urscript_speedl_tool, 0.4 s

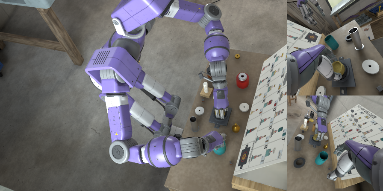R -32 1343 573, 1 100 0, 78 -1 63, 72, tips 15 3 124, 24 90 126, 7 90 126, -10 40 66. L 17 1471 808, 1 100 -2, 2 2 100, 41, tips 15 -16 125, 24 -72 126, 6 -73 125, -10 -42 56. Base. Camera 1527, -20 82 53, 97 23 0

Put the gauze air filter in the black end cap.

speedl(in_tool([0.000, 0.000, 0.000, 0.00, 0.00, 0.00]), a=5) # right
rq_move(64) # right
set_thumb([0.000, 0.000, 0.000]) # right
set_index([0.000, 0.000, 0.000]) # right
set_middle([0.000, 0.000, 0.000]) # right
set_ring([0.000, 0.000, 0.000]) # right
speedl(in_tool([0.000, 0.000, 0.027, 0.00, 0.00, 0.00]), a=5) # left
rq_move(184) # left
set_thumb([0.000, 0.000, 0.000]) # left
set_index([0.000, 0.000, 0.000]) # left
set_middle([0.000, 0.000, 0.000]) # left
set_ring([0.000, 0.000, 0.000]) # left
set_base([0.000, 0.000, 0.000])
